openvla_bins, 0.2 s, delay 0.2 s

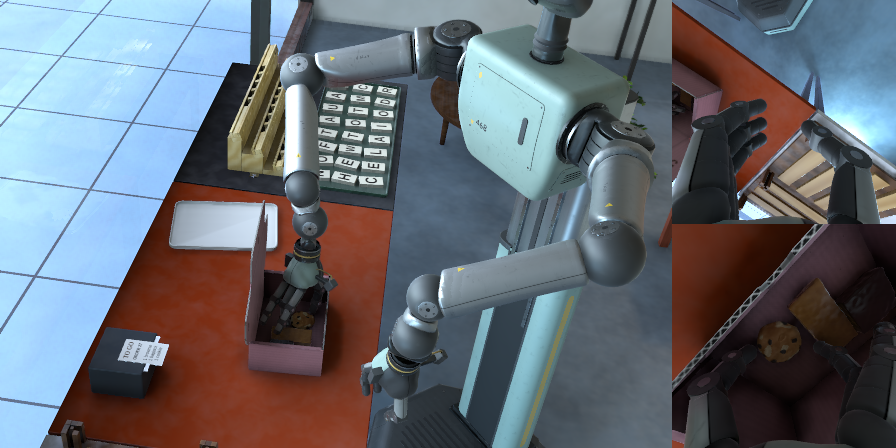R -81 204 1900, -11 90 43, -66 26 -71, 66, tips 0 -41 145, 23 97 134, 0 42 146, -23 98 133. L 88 325 1538, -17 62 77, 33 77 -54, 39, tips 0 29 145, 23 -28 146, 0 -28 146, -23 -28 147. Base. Camera 1344, 8 -79 -60

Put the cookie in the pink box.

128 128 128 127 128 127 155 128 128 128 128 128 128 128 128 128 128 128 128 128 128 128 128 128 128 80 128 128 128 128 128 128 128 128 128 128 128 128 128 128 128
